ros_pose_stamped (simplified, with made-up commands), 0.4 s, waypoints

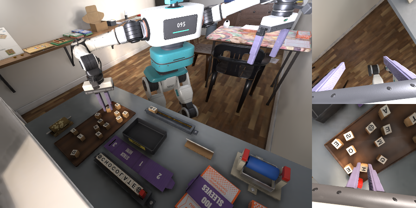R 245 -492 33, 0 0 -100, -21 -98 0, 23. L 481 229 228, 0 0 -100, 0 -100 0, 128. Camera 873 -435 526, -71 25 -66, 39 92 -8
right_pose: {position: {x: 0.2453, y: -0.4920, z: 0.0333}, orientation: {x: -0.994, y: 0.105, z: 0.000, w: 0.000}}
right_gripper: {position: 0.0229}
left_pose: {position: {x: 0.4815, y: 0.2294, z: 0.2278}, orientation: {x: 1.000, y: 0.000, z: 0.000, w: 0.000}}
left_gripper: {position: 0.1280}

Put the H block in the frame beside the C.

right_pose: {position: {x: 0.2454, y: -0.4919, z: 0.0533}, orientation: {x: -0.995, y: 0.100, z: -0.001, w: 0.000}}
right_gripper: {position: 0.0158}
left_pose: {position: {x: 0.4806, y: 0.2287, z: 0.2277}, orientation: {x: 1.000, y: 0.001, z: 0.000, w: 0.000}}
